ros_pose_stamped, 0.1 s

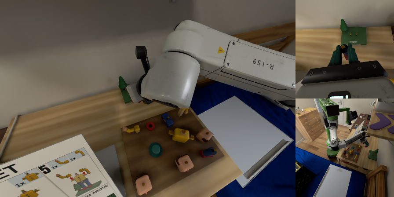R 735 352 177, 43 57 -70, 80 -60 0, 22. Base. Head 20 53. Camera 512 220 453, 57 21 -80, 34 -94 0
pose: {position: {x: 0.7350, y: 0.3521, z: 0.1770}, orientation: {x: -0.824, y: -0.414, z: -0.347, w: 0.173}}
gripper: {position: 0.0224}
base: {forward: 0.0000, left: 0.0000, turn_left: 0.000}
head: {pan: 0.346, tilt: 0.922}

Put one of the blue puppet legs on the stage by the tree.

pose: {position: {x: 0.7835, y: 0.3721, z: 0.1626}, orientation: {x: -0.855, y: -0.342, z: -0.364, w: 0.138}}
gripper: {position: 0.0123}
base: {forward: 0.0002, left: 0.0001, turn_left: 0.000}
head: {pan: 0.344, tilt: 0.921}
